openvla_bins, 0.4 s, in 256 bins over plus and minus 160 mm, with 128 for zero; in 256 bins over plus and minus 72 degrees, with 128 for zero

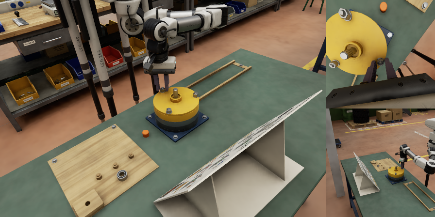R -3 -82 863, 9 78 62, -98 -4 20, 24. Base. Camera 591, -8 -77 -63

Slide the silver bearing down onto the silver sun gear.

120 115 101 128 127 127 56 128 128 128
